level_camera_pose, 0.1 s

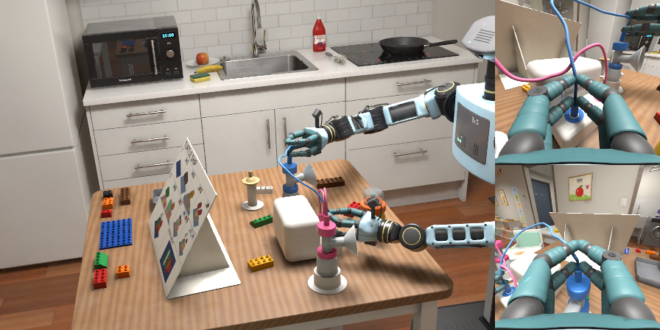R 87 656 1630, -77 -1 -64, -64 0 77, 0, tips 19 -4 131, 19 5 133, -19 9 131, -19 -8 131. L 181 783 1407, -86 -2 51, 51 -4 86, 0, tips 19 5 133, 19 -11 133, -19 -12 131, -19 5 131. Base. Camera 880, -3 40 92, 100 6 0
R522664658423499436436500577000t500500500i500500500m500500500r500500500 L545696602414498551551496586000t500500500i500500500m500500500r500500500 B500500500

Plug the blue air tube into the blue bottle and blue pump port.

R521667658423499436436500577000t500523485i500463472m500466477r500533477 L545696602414498551551496586001t500490496i500513495m500508497r500491497
